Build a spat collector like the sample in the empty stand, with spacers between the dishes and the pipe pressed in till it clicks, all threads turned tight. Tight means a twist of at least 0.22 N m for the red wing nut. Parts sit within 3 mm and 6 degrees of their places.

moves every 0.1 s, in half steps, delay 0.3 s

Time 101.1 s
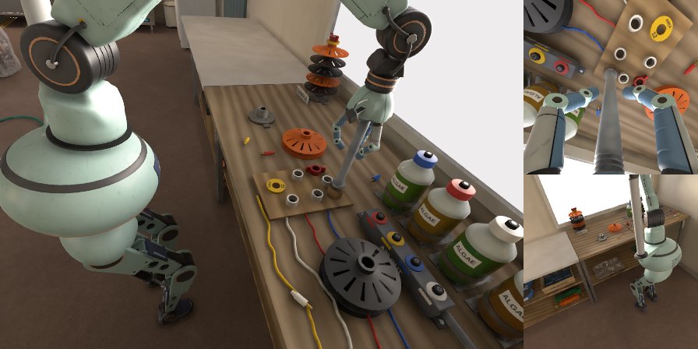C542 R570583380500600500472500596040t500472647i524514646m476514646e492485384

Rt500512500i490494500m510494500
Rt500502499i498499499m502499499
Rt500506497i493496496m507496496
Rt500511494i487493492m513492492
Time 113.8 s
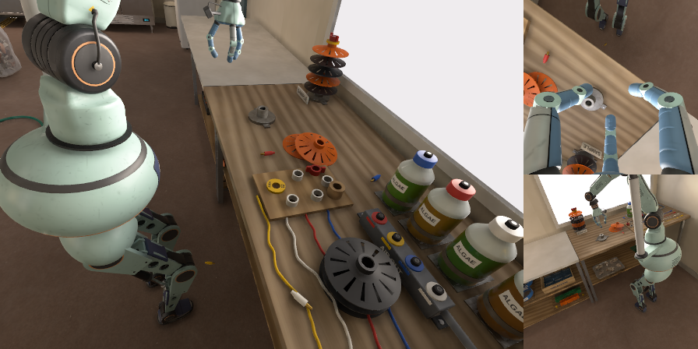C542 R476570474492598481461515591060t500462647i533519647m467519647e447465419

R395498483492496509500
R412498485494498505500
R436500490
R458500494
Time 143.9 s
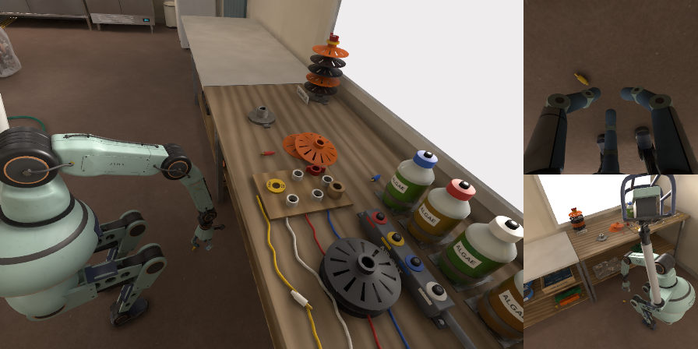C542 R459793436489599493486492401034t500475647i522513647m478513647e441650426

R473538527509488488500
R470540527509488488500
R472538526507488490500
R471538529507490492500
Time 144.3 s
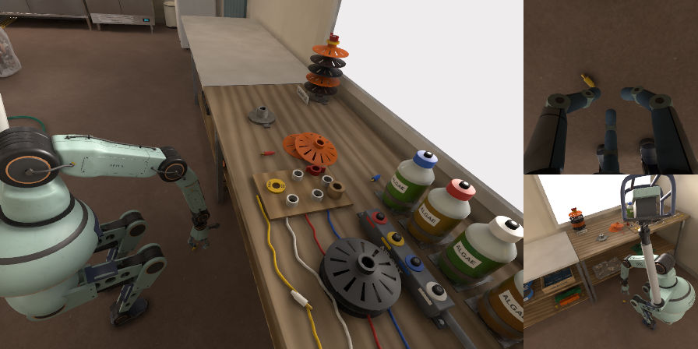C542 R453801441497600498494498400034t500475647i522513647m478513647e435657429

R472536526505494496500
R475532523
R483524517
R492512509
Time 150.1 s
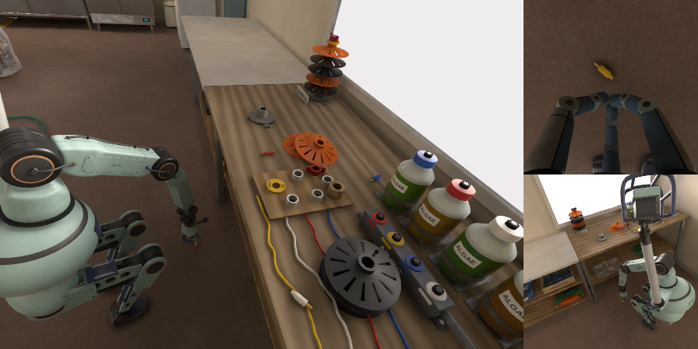C542 R440802450498600495514495401002t500489645i505503643m491506644e429654438

hold
hold
R499500498 B501500500
R495500494 B503500500
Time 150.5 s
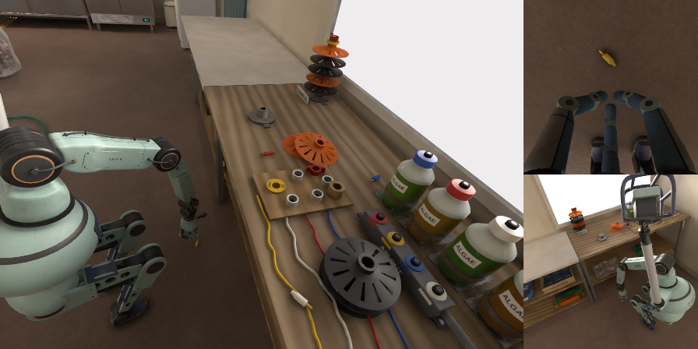C542 R439798450495600492516492402012t500486647i512507647m487507647e429652439

R490500490 B506501500
R488500487 B509501500
R484500485 B512502500
R483500483 B513502500
R480502480 B514502500
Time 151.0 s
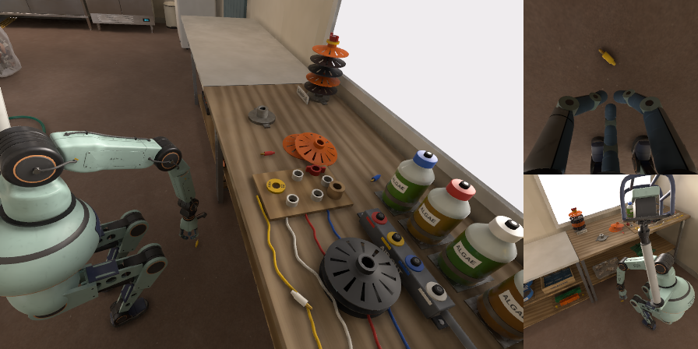C542 R439798450495600492516493402012t500486647i512507647m487507647e431652441

R480500480 B514501500
R481500481 B514501500
R481500481 B513502500
R483500483 B511502500
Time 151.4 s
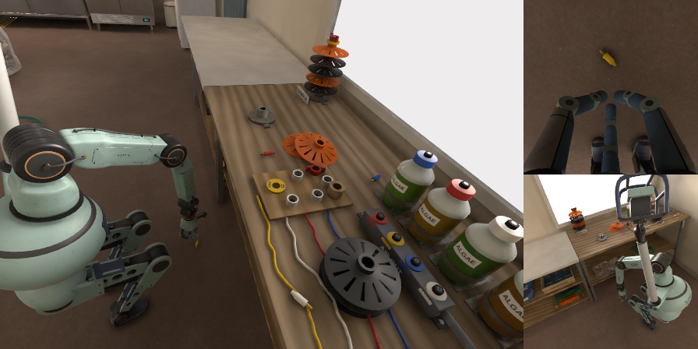C542 R439799450495600492516492402012t500486647i512507647m487507647e436651446

R487498485 B509501500
R490498490 B506500500
B504500500
R499500498500500500500
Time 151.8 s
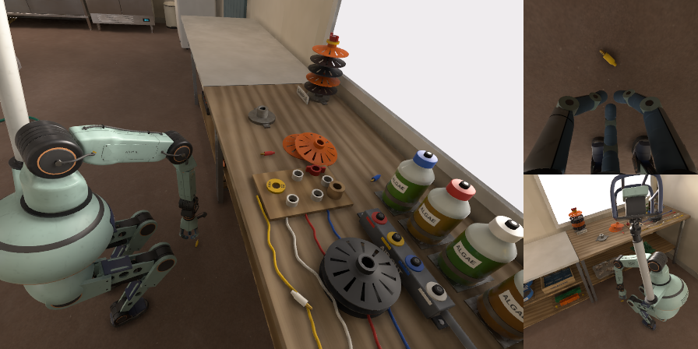C542 R439799450495599491516492402012t500486647i512507647m487507647e439650450

hold
hold
hold
R504512505502496499500t500497500i503502500m497502500
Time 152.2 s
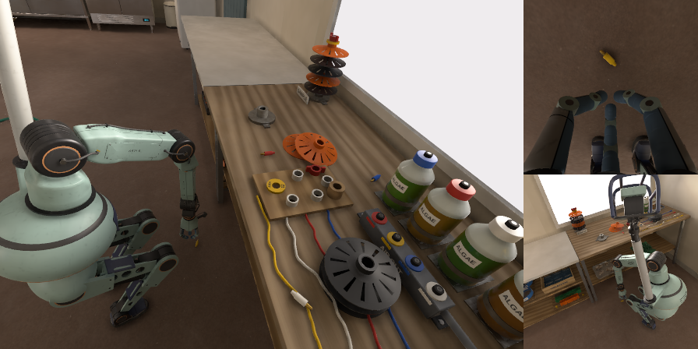C542 R439798450495599491516492402012t500486647i512507647m487507647e440650450

R508526507503490498500t500490500i509506500m491505500
R509534508506482498500
R511538512508476497500
R511540512508474497500
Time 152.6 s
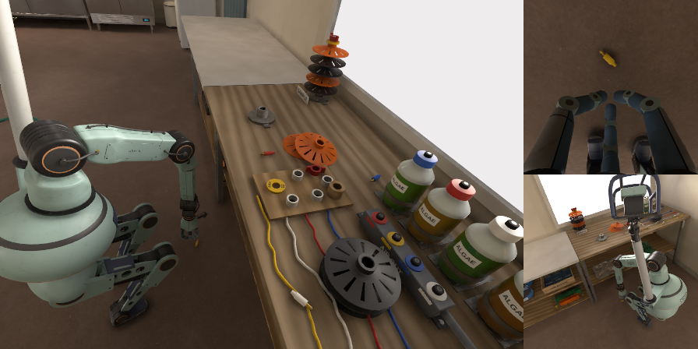C542 R440800451496600492518493402015t500484647i513508647m486508647e439653449

R514540512509476496500
R517540513508482497500
R515540514505488496500
R514536512502494499500
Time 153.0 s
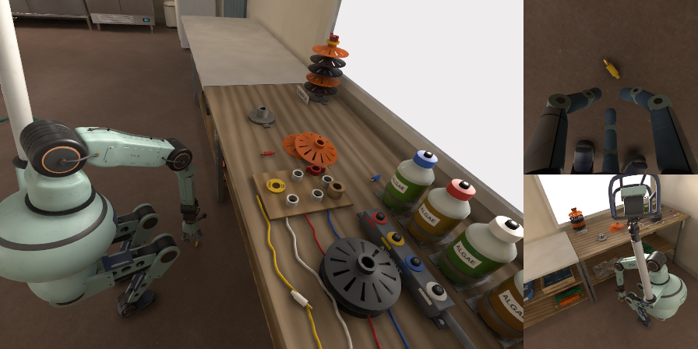C542 R442808453499600497535497406032t500476647i521512647m479512647e436661446

R510530510501498502500
R506528505
R503528500
R500526500
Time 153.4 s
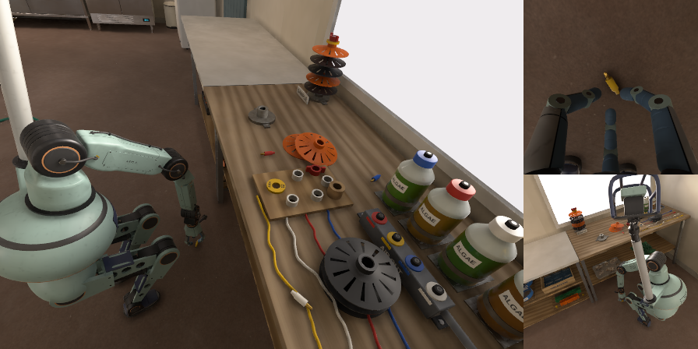C542 R445816455501600499542499409033t500476647i521513647m479512647e432670441

R500522500
R500518500
R500514500
R500510500
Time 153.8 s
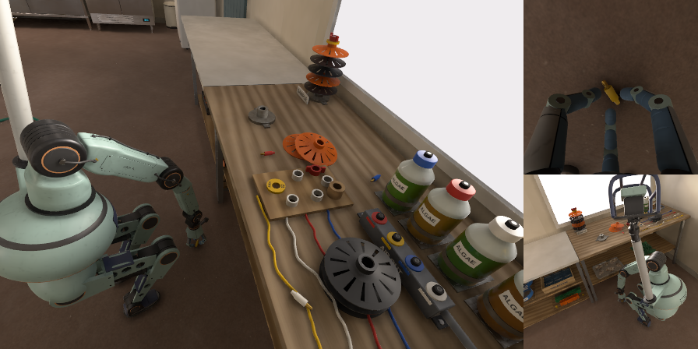C542 R445822456500600500542500409033t500476647i521513647m479512647e428678437

R500506500
hold
hold
Rt500510500i491495500m509495500
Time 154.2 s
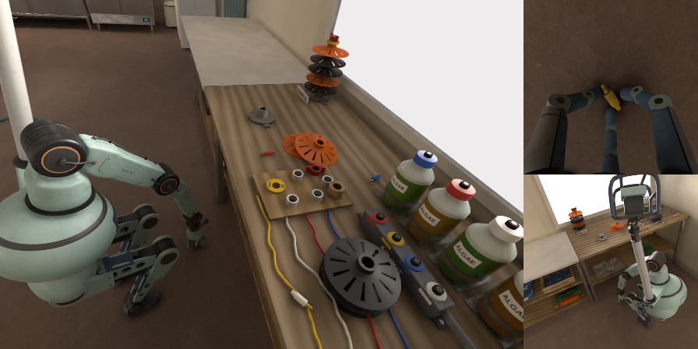C542 R445825456500600500542500409033t500476647i521512647m478512646e426680435

Rt500503499i497498499m504498499
Rt500506497i491495496m509495496
Rt500508496i488493494m514492494
Ri490494496
Rm509496497
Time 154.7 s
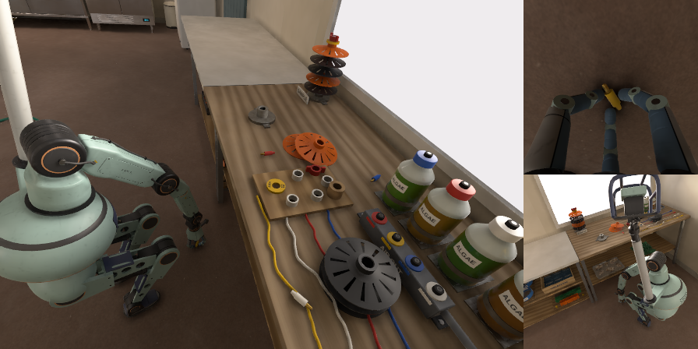C542 R445825456500600500542500409024t500481646i516510646m481511646e426681435

Rt500504499i491495496m508498497
hold
Rm508499497
hold
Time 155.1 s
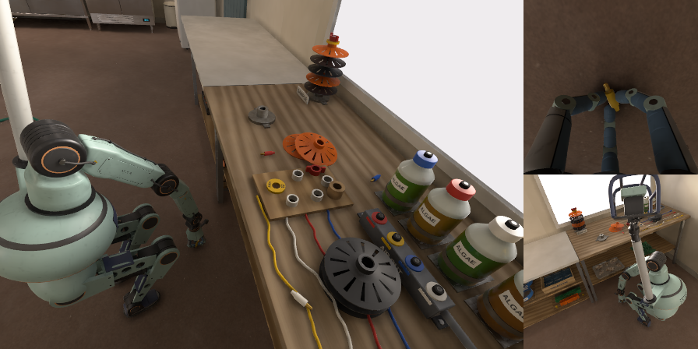C542 R445825456500600500542500409015t500485644i514508645m486506645e425681435

hold
R500496500m509499497
R500490500
R500484500t500501499i493497497m505501498
R500480500
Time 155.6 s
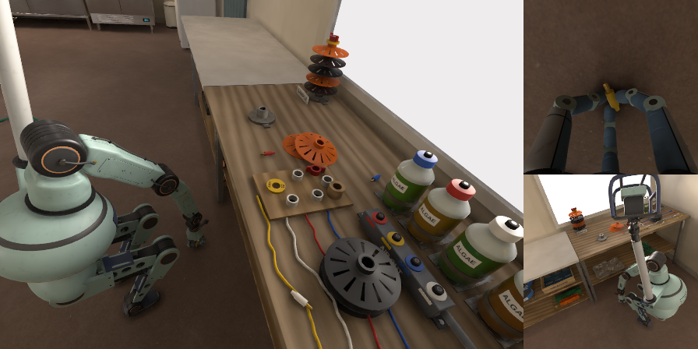C542 R445825456500600500542500409015t500485645i514508645m486507645e426680435

R500478500
R500480500t500502500
R500488500
R500496500
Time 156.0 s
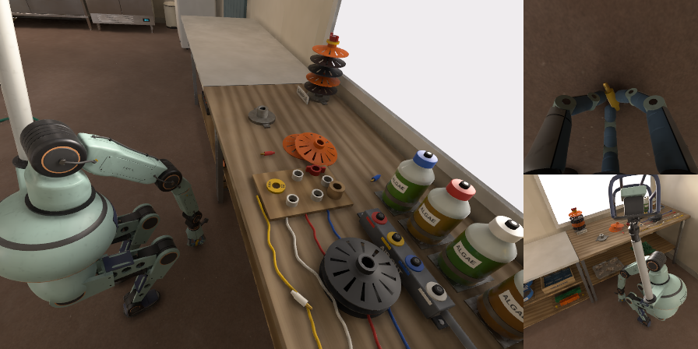C542 R445821456500600500542500409015t500484645i514508645m486507645e430675439

hold
hold
R495486504497500502500i492497496
R492468506492502506500t500501499
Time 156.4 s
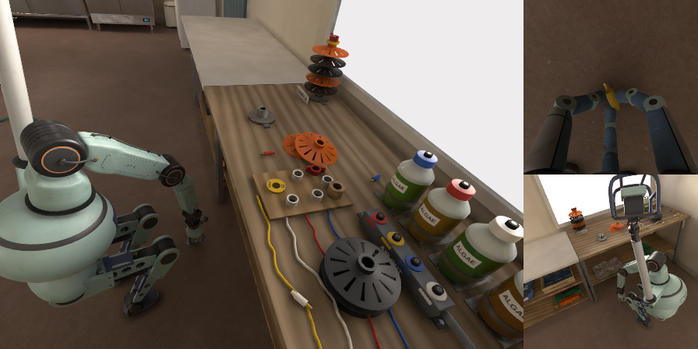C542 R445819456500600500542500409015t500485645i514508645m486507645e431673440

R484442512488502511500m505501499
R476416518485502513500t500502499i491496496m506501498
R471394524482500513500t500503499m507501498
R469378528482498513500i489495495m509500497
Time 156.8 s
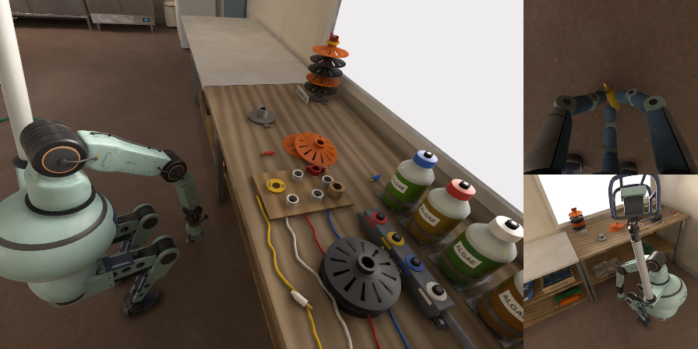C542 R443812457496600495542497409016t500485645i514508645m486507645e434665445

R469370533486496511500t500504498
R470370537488494507500i488495494
R467370539491492504500
R461372539494492505500t500503499
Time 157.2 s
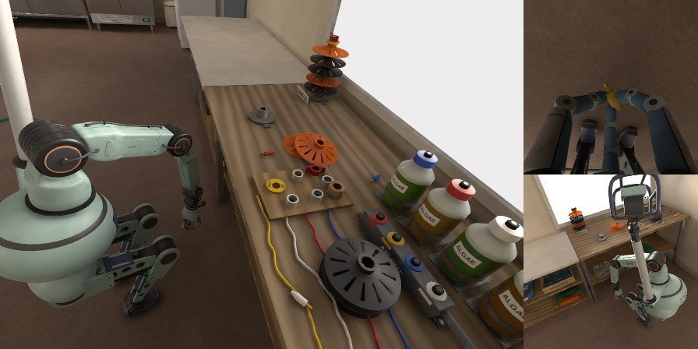C542 R436786463488598484543491410015t500485645i514508645m487508645e437640458

R452376536494488505500
R440380530495484504500
R432382523498482504500
R429382518500480503500t501502499
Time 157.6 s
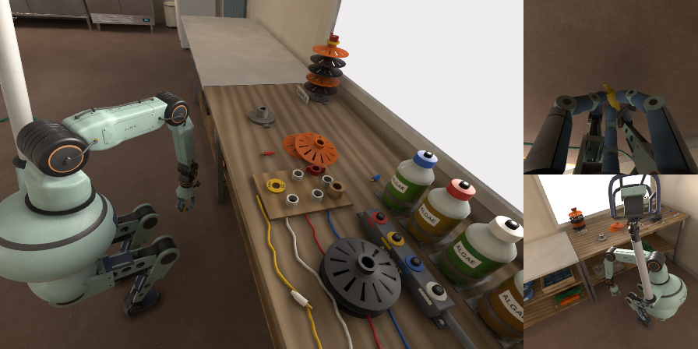C542 R428758471487597479550488414015t500486645i514508645m487508645e432613467

R431382514500480503500i488495494
R432380513501480502500
R440376512504480499500
R449374515508482497500
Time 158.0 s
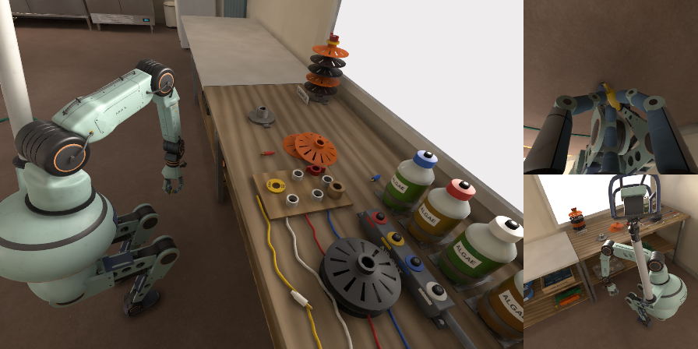C542 R413732475489597477562488422015t500485645i514508645m487508645e420587469

R467370527512486496500t501502499
R487370537516490495500t501502499
R512374546518496494500t501502499
R530376550520502493500t501502499
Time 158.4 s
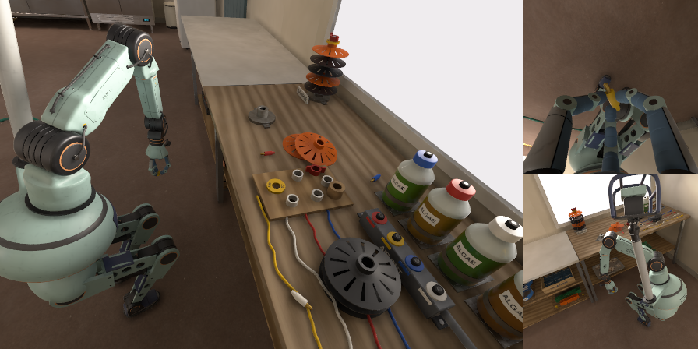C542 R402704479495598482571491430015t500485645i514508645m487508645e409561461

R538374541514508492500t501502499
R540372527510510493500t501502499
R538370514507510492500t501502499i487495493
R536366501504512495500t501502499
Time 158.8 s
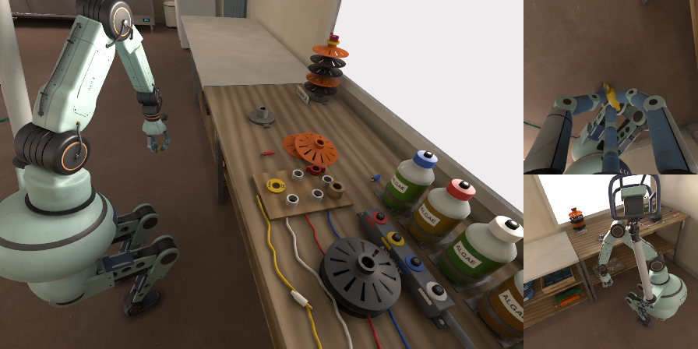C542 R407676489501600496570497429015t500485645i514508645m487508645e406541444

R530366487502514496500i488496494
R526368478500514497500t501502499
R521368467497514500500t501502499
R516370461497514502500t501502499
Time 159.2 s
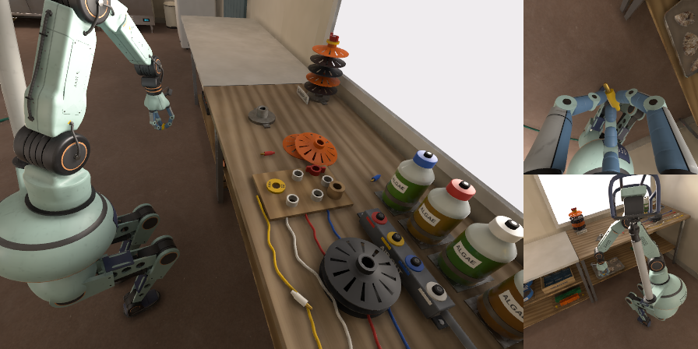C542 R415647489504600500564497423015t500485645i514508645m487508645e403529424

R510370460499514506500t501501499
R513372463500514507500t501501499
R547390483506514508500
R585416504510514507500t501502500
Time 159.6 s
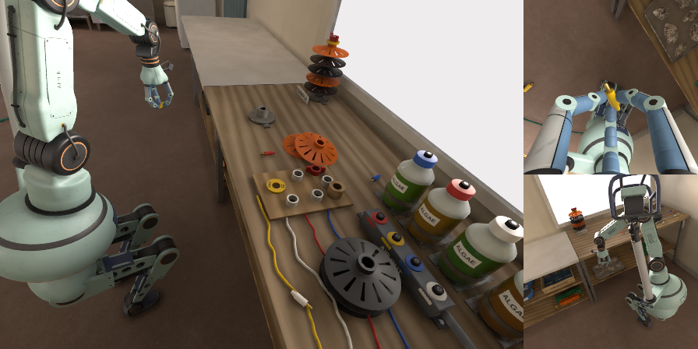C542 R418618481503600500555498417015t500485645i514508645m487508645e398522404

R614446503508514504500t501502500
R630466488504514499500t501502500
R637486473502512496500t501502499
R636498462501512494500t501502499
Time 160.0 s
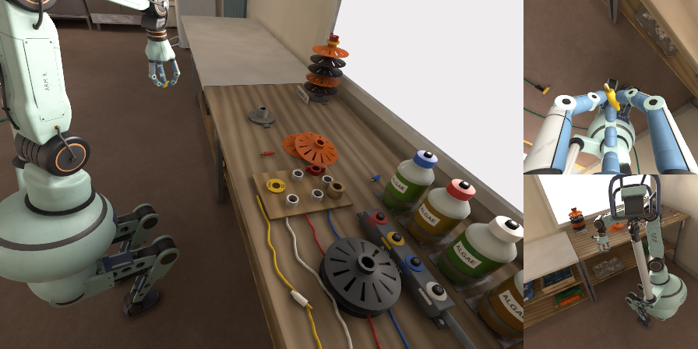C542 R434598479498600506546506411015t500485645i514508645m487508645e396521399

R630508451498512494500t501501499
R627516443495510494500t501501499
R626524434495510496500t501501499
R618530428493510498500t501502500i488496494
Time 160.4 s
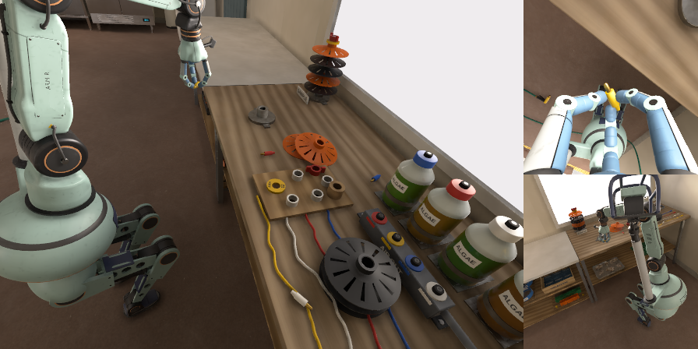C542 R462597471500600507538507408015t500485645i514508645m487508645e401523406

R609536419493508498500t501502500
R600542416493508500500t501502500
R587542419494508502500t501502499
R569538429496506501500t501501499
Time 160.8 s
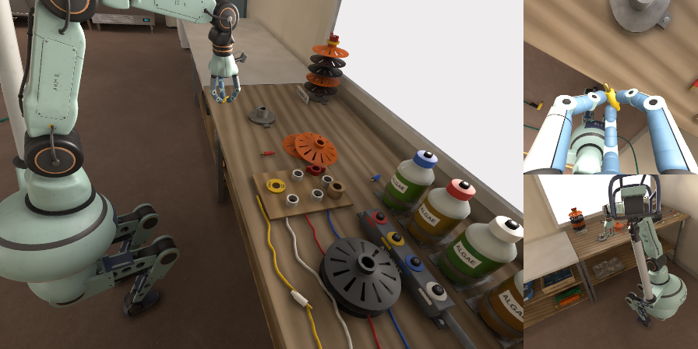C542 R488602455501600504531503405015t500485645i514508645m487508645e412527411

R546528448496504501500t501501499
R529518469t501501499
R512510486t501502499
R502504496t501502500
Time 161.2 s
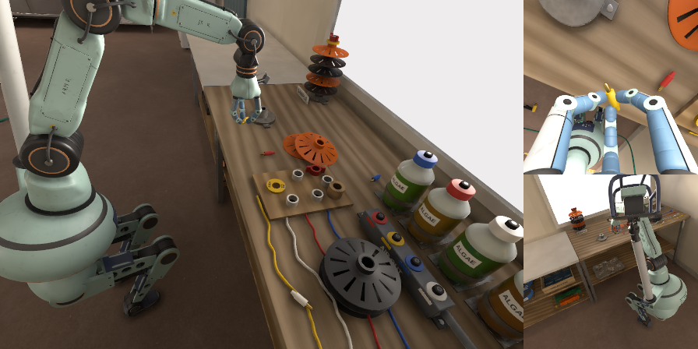C542 R503609440499600501527501404015t500485645i514508645m487508645e423532411

R500500500499500498500t501502500
Rt501501499
R500502500t501501499
R497514500500494500500t501501499
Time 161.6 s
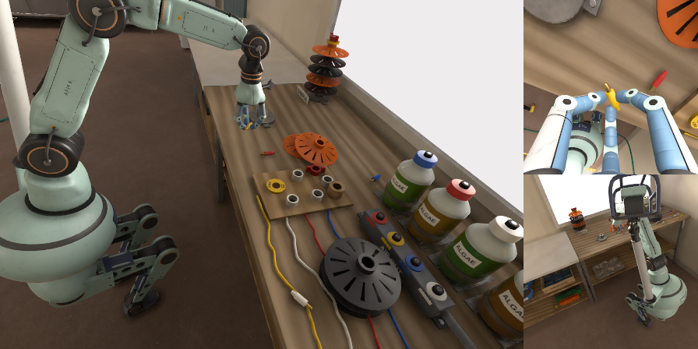C542 R504610438500600500527500404015t500485645i514509645m487508645e424533411

R496526498500486500500t501502500
R495532496500484500500t501502500
R493534498500484500500t501502499
R494532499500490500500t501502499
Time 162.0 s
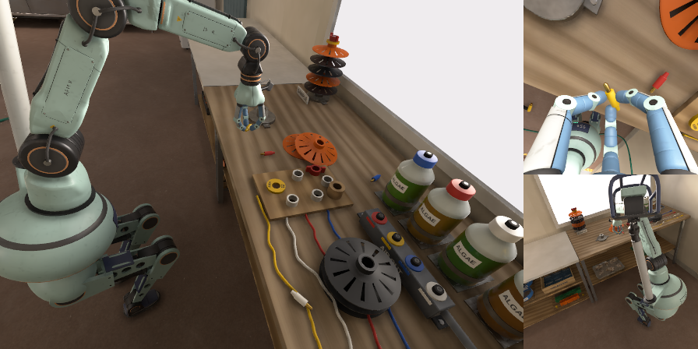C542 R504613438500600500532500405015t500485645i514508645m487508645e424533411

R496528498t501501499
R498516497t501501499
Rt501501499
Rt501502499
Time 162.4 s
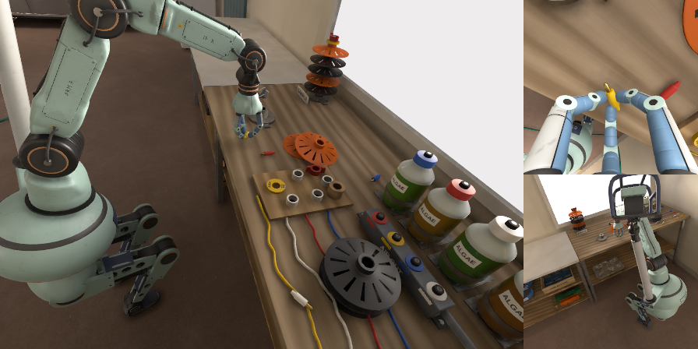C542 R503621437500600500539500408015t500485645i514509645m487508645e425533411

Rt501502500
Rt501502500
R500502500t501501499
R500506500t501501499
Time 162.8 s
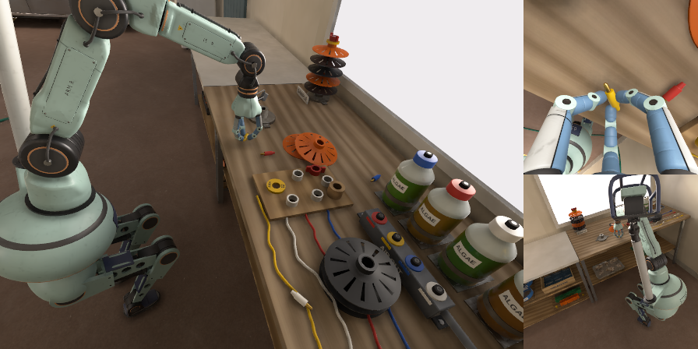C542 R503621437500600500538500408015t500485645i514509645m487508645e425533411

R500508500t501501499
R500506500t501502500
R500506500t501502500i487496494
R500508500t501502500
